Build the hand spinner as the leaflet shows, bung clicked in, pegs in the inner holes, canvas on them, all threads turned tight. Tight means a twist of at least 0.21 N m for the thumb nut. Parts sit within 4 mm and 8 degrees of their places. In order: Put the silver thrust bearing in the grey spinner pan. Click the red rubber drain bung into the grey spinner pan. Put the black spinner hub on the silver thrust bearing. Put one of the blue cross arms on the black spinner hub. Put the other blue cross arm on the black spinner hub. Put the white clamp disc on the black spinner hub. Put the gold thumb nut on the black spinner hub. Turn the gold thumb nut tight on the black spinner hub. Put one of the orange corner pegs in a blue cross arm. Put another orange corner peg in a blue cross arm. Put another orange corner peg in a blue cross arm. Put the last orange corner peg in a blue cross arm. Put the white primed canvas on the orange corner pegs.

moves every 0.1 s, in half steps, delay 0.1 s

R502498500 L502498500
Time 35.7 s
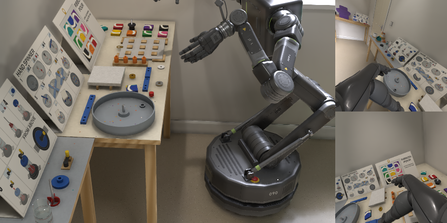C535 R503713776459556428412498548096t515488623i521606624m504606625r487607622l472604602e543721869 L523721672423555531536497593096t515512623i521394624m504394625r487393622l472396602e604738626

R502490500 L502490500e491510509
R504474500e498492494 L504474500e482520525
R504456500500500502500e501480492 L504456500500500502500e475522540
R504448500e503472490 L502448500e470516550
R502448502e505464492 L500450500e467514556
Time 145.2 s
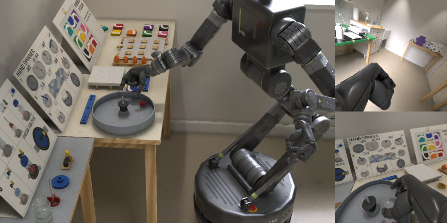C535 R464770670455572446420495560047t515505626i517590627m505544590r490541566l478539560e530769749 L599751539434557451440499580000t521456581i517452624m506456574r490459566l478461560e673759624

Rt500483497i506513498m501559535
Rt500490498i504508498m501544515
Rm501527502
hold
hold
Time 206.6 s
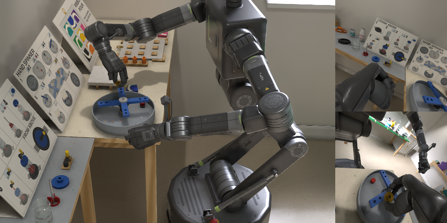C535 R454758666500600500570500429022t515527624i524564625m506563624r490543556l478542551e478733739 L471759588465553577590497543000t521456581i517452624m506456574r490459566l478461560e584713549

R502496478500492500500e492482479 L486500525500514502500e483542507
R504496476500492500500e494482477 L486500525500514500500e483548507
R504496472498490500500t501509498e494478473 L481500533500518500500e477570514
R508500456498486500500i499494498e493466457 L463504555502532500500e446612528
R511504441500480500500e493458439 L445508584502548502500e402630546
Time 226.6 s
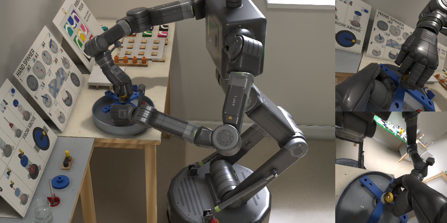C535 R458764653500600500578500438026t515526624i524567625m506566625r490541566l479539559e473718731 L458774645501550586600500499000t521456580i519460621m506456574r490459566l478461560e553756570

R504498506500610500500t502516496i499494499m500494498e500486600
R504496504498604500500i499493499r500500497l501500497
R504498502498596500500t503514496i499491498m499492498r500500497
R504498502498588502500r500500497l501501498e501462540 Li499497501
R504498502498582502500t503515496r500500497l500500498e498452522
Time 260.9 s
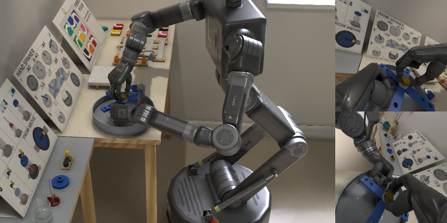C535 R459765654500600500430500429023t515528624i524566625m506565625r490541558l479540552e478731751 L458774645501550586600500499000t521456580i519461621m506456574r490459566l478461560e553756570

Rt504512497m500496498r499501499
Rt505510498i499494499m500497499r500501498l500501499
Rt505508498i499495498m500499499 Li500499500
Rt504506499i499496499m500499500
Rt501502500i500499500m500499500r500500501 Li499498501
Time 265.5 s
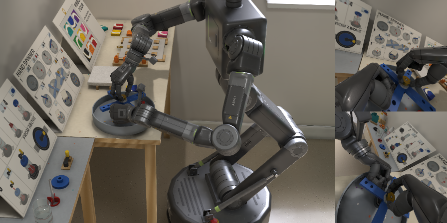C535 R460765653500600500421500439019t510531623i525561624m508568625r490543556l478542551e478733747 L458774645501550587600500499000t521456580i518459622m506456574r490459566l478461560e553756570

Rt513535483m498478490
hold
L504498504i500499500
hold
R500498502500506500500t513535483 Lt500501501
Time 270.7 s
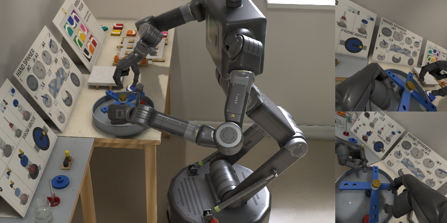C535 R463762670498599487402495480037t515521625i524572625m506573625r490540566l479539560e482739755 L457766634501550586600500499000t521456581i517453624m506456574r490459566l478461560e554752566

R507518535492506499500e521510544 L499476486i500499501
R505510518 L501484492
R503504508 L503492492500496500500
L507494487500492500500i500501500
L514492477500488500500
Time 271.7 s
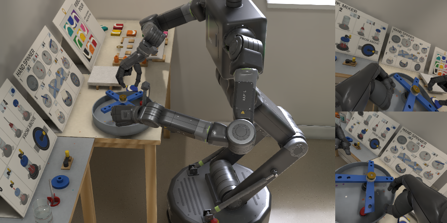C535 R464765676498598483402495483037t515521625i524572625m506573625r490540566l479539560e486741765 L460762623488551585599500514000t521456581i517452625m506456574r490459566l478461560e563744559

L502502500
hold
hold
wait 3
R500500500
hold
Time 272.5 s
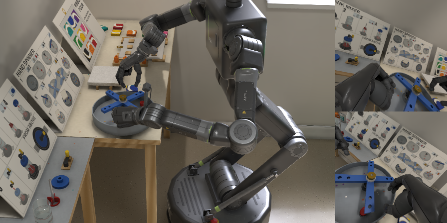C535 R464765676498598483402495483037t515521625i524572625m506573625r490540566l479539560e486741765 L460762623487551585599500515000t521456581i517452625m506456574r490459566l478461560e564744559

hold
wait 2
Rt500497500i499505501m500496498
Rt500487501i497516502m499483487
Rt500475500i495526500m499472467
Rt500472498i494526497m500478459
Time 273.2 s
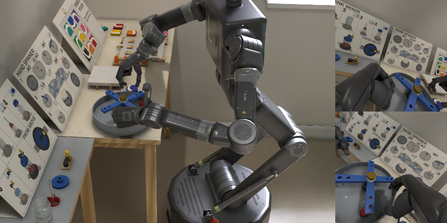C535 R464765676498598483402495483049t515507626i521590627m505553608r490540566l479539560e486741765 L460762623487551585599500515000t521456581i517452625m506456574r490459566l478461560e564744559

Rt500480497i494516496m501491467
Rm501498486
Rm501500494
hold
Ri500503499
Li499499500
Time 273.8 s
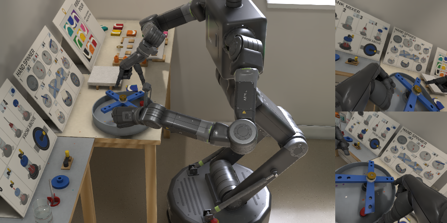C535 R464765676498598483402495483071t515488623i515602625m506543575r490540566l479539560e486741765 L460762623487551585599500515000t521456581i517452625m506456574r490459566l478461560e564744559

Lt500500511i499488503
Lt498512533i498470504
Lt495538542i498453501
Lt495550528i499457496l501500500
Lt497540509
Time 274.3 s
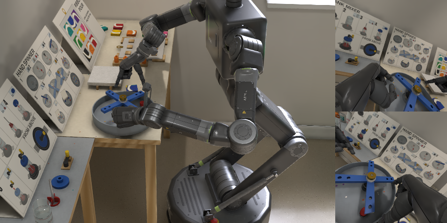C535 R464765676498598483402495483072t515488623i515604624m507543575r490540566l479539560e486741765 L460762623487551585599500515016t518469615i515421629m506456574r490459566l478461560e564744559

Lt499522499i500489497
hold
Lt500504499
hold
hold
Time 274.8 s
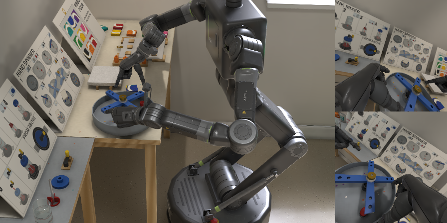C535 R464765676498598483402495483072t515488623i515604624m507543575r490540566l479539560e486741765 L460762623487551585599500515072t515512623i515395624m506456574r490459566l479461560e564744559

hold
R493498507498502500500t500511501i500495501 L500496494500496500500t500495501i500505501
R485498515496504502500t500516501i500489501 L501494484500492500500
R470498530492506501500t500515501i500488501 L505492466498482498500t500494501i500505501
R458500543488508501500t500513500i500492499 L510490453498474498500t500495501i500505501
R447500566486512501500t500513500i500491499 L515488433498464498500t500491502i501510502m500500498r500500498l500499498
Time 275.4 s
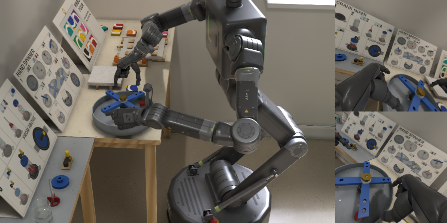C535 R459765680497597478401494487046t515506624i515590626m507543575r490540566l479539560e489741771 L460761617478552583596499526062t515506624i515402625m506456574r490459566l479461560e568740557

R443500586482514501500t500513500i500489500 L521484417498456500500t500499500i500501500m500501500r500501500l501500500
R447500604480516502500t500511500i500488500e560476605 L526482408498450498500t500497501i500504501m500500499r500500499l500500499
R459502615478516502500t500508500i500488500e571468610 L530480404498446498500t500492501i500509501m500500497r500500497l500500498
R476502618478516502500t500502500i500495500m500500499e583460609 L532480402498446498500t500504499i500496499m500500501r500500501l500500501e575522518
R490502624478518502500t501516497i502483497m500500497r500500498l500500498 L536480399498444498500t500505498e571546534
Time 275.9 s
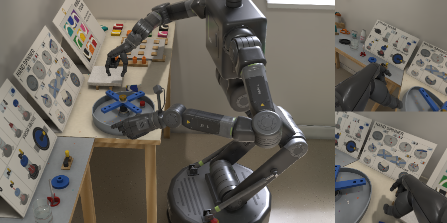C535 R447766704492592463400492502023t515521624i515574625m507543574r490540566l479539560e504735796 L465758594448553566578498563050t515498626i515410627m506456572r490460564l479461558e585734555

R508502625478518502500t500501500i500497500m499500500r500500501l501500500 L540482397498442498500e565558543
R522504622478518502500t501508498i501490498m499500500r499500500l500500499 L544482399498442498500e552558546
R534504621478518502500t500494501i499506501m500500501r500500501l500500501 L548484400498440498500e542556548
R543504614480516502500t500495501i499505501 L550484404498442498500
R552506607480516500500 L552486408498444496500
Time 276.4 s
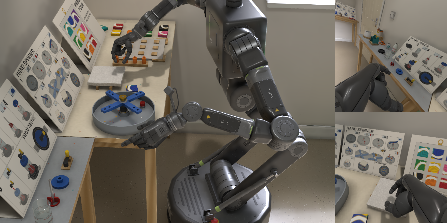C535 R451766731484585449402491517014t515526624i516568625m506543574r490540566l478539559e525720814 L474753570425555537544499590060t515504624i515402625m506457575r490460566l479461560e596744563

R556508599480516500500 L551488414498446496500
R563510593480514500500 L546492423498452496500e508528525
R565510586480514500500 L541494439498460498500e505520518
R558508571482512501500 L530498456498470498500e503514512
R546508552486510499500e566484501 L520500472500480498500
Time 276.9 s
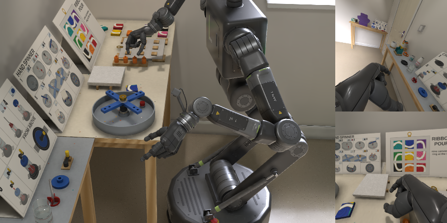C535 R467768756475574438405494531020t515522624i515571625m506543574r490540566l478539560e548688820 L487750550418557503503500600060t515504624i515402625m506457575r490460566l479461560e600753571

R535508539490508499500e560504501 L509500485500490498500
R531510535492508499500e570520502 L507502489500492498500
R533508535492506499500e582530499 L507502489500492500500
R539512535490508501500e595544492 L507502491500494500500
R547518540488510501500e614558483 L502502494500496500500
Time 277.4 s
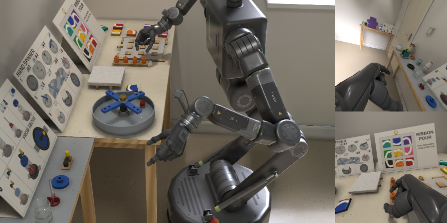C535 R476770765471569434408497538020t515522624i515571625m506543574r490540566l478539560e567693820 L489751546418557497496500600060t515504624i515402625m506457575r490460566l479461560e600754572

R546524532488508501500e610566477
R535526519490506499500e584560477
R518524505494504500500
R504516498
hold
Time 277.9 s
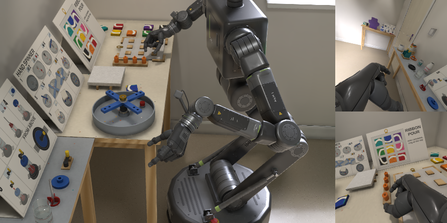C535 R484775769467564431410499543020t515522624i515571625m506543574r490540566l478539560e583705816 L489751546418557496495500600060t515504624i515402625m506457575r490460566l479461560e600754572

R498500500
hold
L500500500
hold
hold
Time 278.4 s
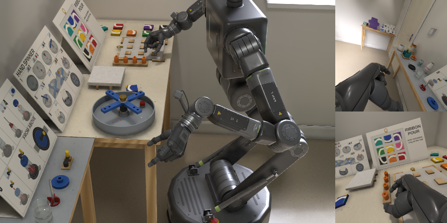C535 R484776769467564431410500543020t515522624i515571625m506543574r490540566l478539560e583706816 L489751546418557496495500600060t515504624i515402625m506457575r490460566l479461560e600754572

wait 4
R496500498 L494502498
L494502496
hold
hold
hold
R492502499
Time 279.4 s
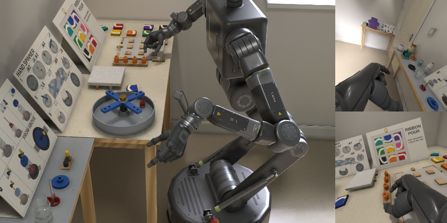C535 R484776769467564431410500543020t515522624i515571625m506543574r490540566l478539560e583706816 L489751546418557496495500600060t515504624i515402625m506457575r490460566l479461560e600754572

R486504499
R476512496
R469520491e467524509
R467528481498498498500e463532509 Le504500500
R474528476
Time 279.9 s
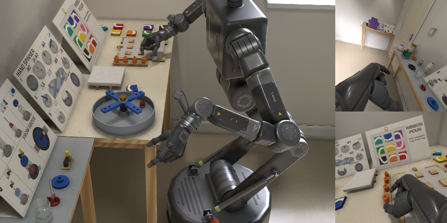C535 R479779768467564431409500543020t515522624i515571625m506543574r490540566l478539560e578708817 L489751546418557496495500600060t515504624i515402625m506457575r490460566l479461560e600754572

R484522479
R489514485
hold
hold
hold
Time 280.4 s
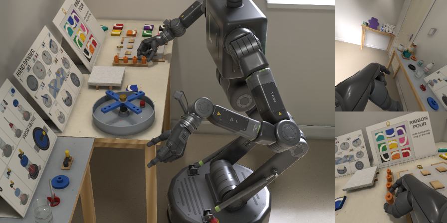C535 R476783764468564430409501542020t515522624i515571625m506543574r490540566l478539560e572713819 L489751546418557496495500600060t515504624i515402625m506457575r490460566l479461560e600754572

Rt500503500i500497500
Rt500509500i500491500
Rt500502500i500497500
Rt500507498i500493498m500500499r500500499l500500499
Rt500503500i500495500m500500501r500500501l501500500
Ri500496500m500500501 L498500500
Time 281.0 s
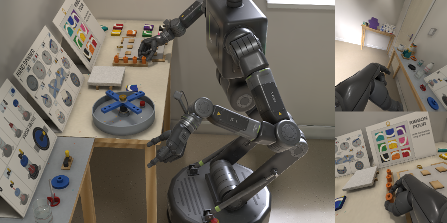C535 R476783764468564430409501542010t515529624i515564625m506543573r490540565l478539559e572713819 L489751546418557496495500600060t515504624i515402625m506457575r490460566l479461560e600754572

Rt500501500i500498499r499500500
Rt500507497i501494497m500500497r500500497l500500498
Rt501513496i502489496
R498500500m500500497r500500497l501500497
Ri502489497m500500497r500500497
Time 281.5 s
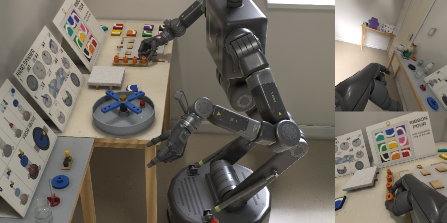C535 R476783764468564430409501542008t515530624i516562624m506543572r490540564l479539558e572713819 L489751546418557496495500600060t515504624i515402625m506457575r490460566l479461560e600754572

Rt501512497m500500497r500500497l501500497
Rm500500497r500500497
Rm500500497r500500497l500500498
Rm500500497r500501497l500500498
hold
R498496500m500500497r500501498l500501498
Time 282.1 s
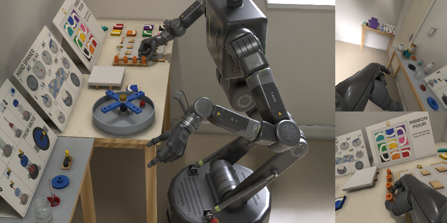C535 R476783764468564430409501542008t515531624i516562625m507544566r490540558l479539553e572713819 L489751546418557496495500600060t515504624i515402625m506457575r490460566l479461560e600754572

R498490500
R498480498
R496472498500498500500m500501499r499501499l500501499
R489464489
R474458478500498500500
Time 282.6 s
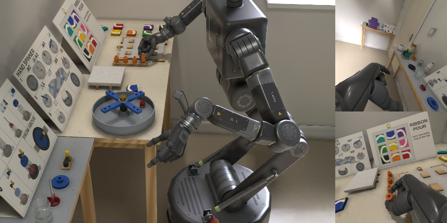C535 R475778764469564430409501541008t515531624i516562625m507545563r490542556l478541551e571708819 L489751546418557496495500600060t515504624i515402625m506457575r490460566l479461560e600754572

R457454458500498500500r500502499l500501500
R441456441500496500500
R430458424500496500500
R425462416500496500500
R427468412500496500500
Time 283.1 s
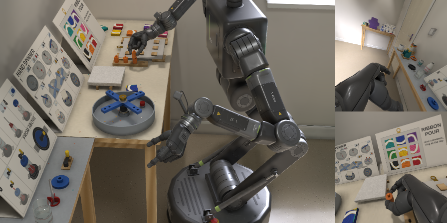C535 R463769751470564429408501539008t515531624i516562625m507545563r490543556l478542551e554703821 L489751546418557496495500600060t515504624i515402625m506457575r490460566l479461560e600754572

R429472410500496500500
R431474408500496500500
R431476406500496500500
R436480402500496500500e381506454
R438482399500496502500e382498446
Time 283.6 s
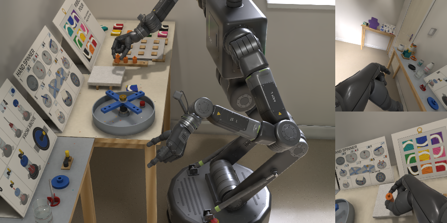C535 R445762726474564428406501535008t515531624i516562625m507545563r490543556l478542551e520707814 L489751546418557496495500600060t515504624i515402625m506457575r490460566l479461560e600754572

R442482399502496502500t502511497e389498437
R448484397502496500500e397502429
R453486392500496500500e404500426
R461488392
R467490389500496500500
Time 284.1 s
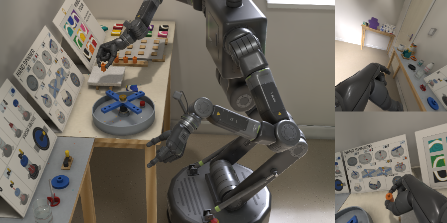C535 R434759702476564427405501532008t516531624i516562625m507545563r490543556l478542551e499706801 L489751546418557496495500600060t515504624i515402625m506457575r490460566l479461560e600754572

R475492388500496500500e427504412
R485494386500496500500e433504406
R497494385500496502500e442504403
R511498387500496500500e451510406
R525502388500496500500e458514402
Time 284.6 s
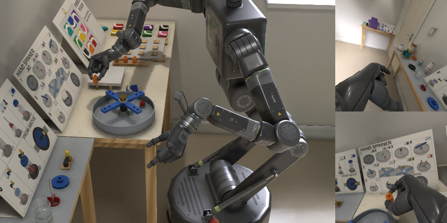C535 R430757674479564426404500528008t516531624i516562625m507545563r490543556l478542551e482707779 L489751545418557496495500600060t515504624i515402625m506457575r490460566l479461560e600754572

R536506401500496500500e469518415
R545506417e481534432
R545508441e492544453
R539508461498498500500e495532463
R526506478e498516478
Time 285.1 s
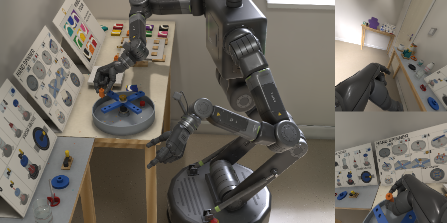C535 R439759652480564426403501526008t516531624i516562625m507545563r490543556l478542551e475714759 L489752545418557496495500600060t515504624i515402625m506457575r490460566l479461560e600754572

R513504489
R506502498
R502502502
hold
hold
hold
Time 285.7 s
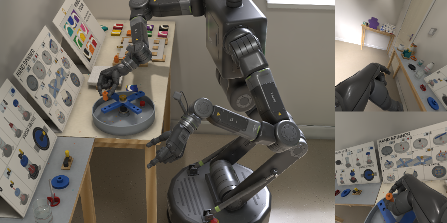C535 R442760650481564425403501525008t516531624i516562625m507545563r490543556l478542551e475716757 L489752545418557496495500600060t515504624i515402625m506457575r490460566l479461560e600754572

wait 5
R502498504
hold
hold
hold
R502498498
R505498492
R511498485
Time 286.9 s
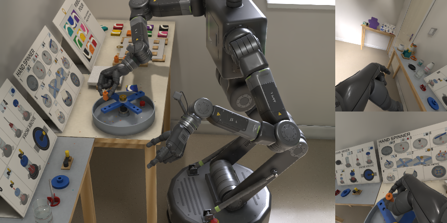C535 R442760650481564425403501525008t516531624i516562625m507545563r490543556l478542551e475716757 L489751545418557496495500600060t515504624i515402625m506457575r490460566l479461560e600754572

R516500477502500500500
R518502473
R516502475
R511504485500498502500
R507506493
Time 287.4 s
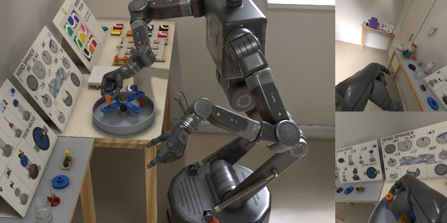C535 R446761644481565426403500525008t516531624i516562625m507545563r490543556l478542551e474718751 L489752545418557496495500600060t515504624i515402625m506457575r490460566l479461560e600754572

hold
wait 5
R500500500
R498502500
R500504500
R500506500
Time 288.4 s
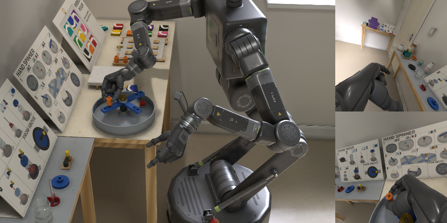C535 R446762643481564426403500524008t516531624i516562625m507545563r490543556l478542551e474719750 L489751545418557496495500600060t515504624i515402625m506457575r490460566l479461560e600754572

R500508502
R500510502500502500500
R500510502
hold
R500502502
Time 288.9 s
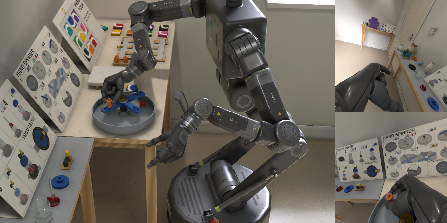C535 R446765643480564426403500525008t516531624i516562625m507545563r490543556l478542551e474721749 L489751545418557496495500600060t515504624i515402625m506457575r490460566l479461560e600754572

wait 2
Rt501506498i501494498
Rt501500500i500499500
Rt500499500i500501500
Rt500499500i500502500
Rt500498500i500502500
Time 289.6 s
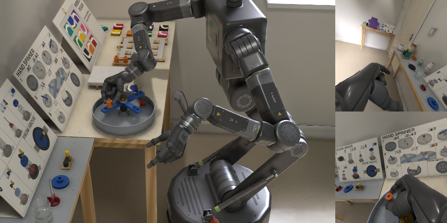C535 R446765643481565426403500525011t516529624i516564625m507545563r490543556l478542551e474721749 L489751545418557496495500600060t515504624i515402625m506457575r490460566l479461560e600754572

Rt500497500i500503500
Rt500497500m500500501r500499501l500500501
Rt499497500i499503500m500499505r500498504l501498503
Rm500498507r500499503l501497504
Rm500499507r500498506l500499504
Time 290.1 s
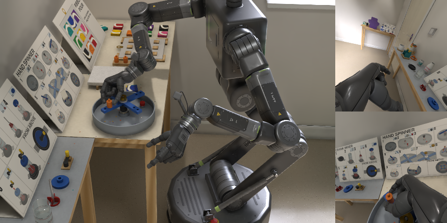C535 R446765643481565426403500525016t516526624i516568625m507544565r490542557l478541552e474721749 L489751545418557496495500600060t515504624i515402625m506457575r490460566l479461560e600754572

Ri500501500m500500505r500499504l500499503
Rm499501503r500500504
Rm499500502r500500502l501500502
Rm500500502r500500502
Rr500500502l500500502
Rr500500502
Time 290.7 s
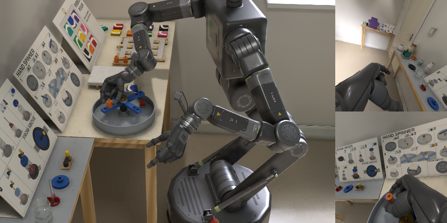C535 R446765643481565426403500525017t515525624i515570625m506543574r490541565l478539559e474721749 L489751545418557496495500600060t515504624i515402625m506457575r490460566l479461560e600754572

R500492502l500500501
R500484502
R500474502t500499500
R496466506t500498500i500501500
R485460517500502500500
R471460534500504500500i500501500
